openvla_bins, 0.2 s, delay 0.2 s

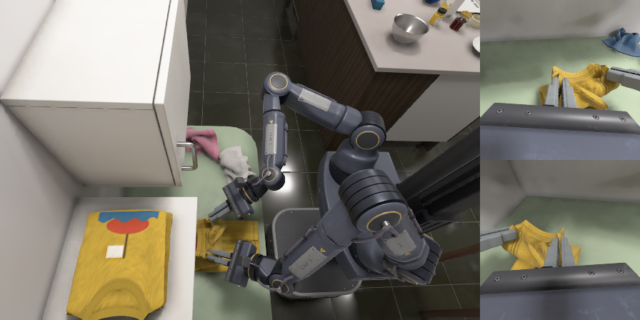R -84 179 840, -82 56 13, -44 -75 49, 4. L -80 280 782, -87 -5 49, 31 -83 46, 5. Base. Camera 1735, 9 -51 -85

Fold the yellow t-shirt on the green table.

146 133 139 131 133 125 15 146 133 139 126 133 125 16 128 128 128
